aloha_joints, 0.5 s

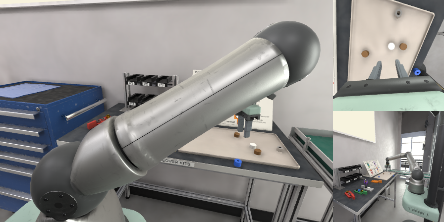R joints 72 57 66 83 -57 73 -110, 529 -353 73, 2 -6 -100, -94 -33 0, 39. Torso joints 482. Base. Camera -149 -199 385, 91 22 -35, 24 -97 1
[1.261, 1.003, 1.155, 1.456, -0.993, 1.268, -1.913, 0.35, 0.482, 0.000, 0.000, 0.000]

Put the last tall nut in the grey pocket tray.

[1.174, 1.164, 1.060, 0.977, -0.959, 1.416, -2.045, 0.35, 0.482, 0.000, 0.000, 0.000]
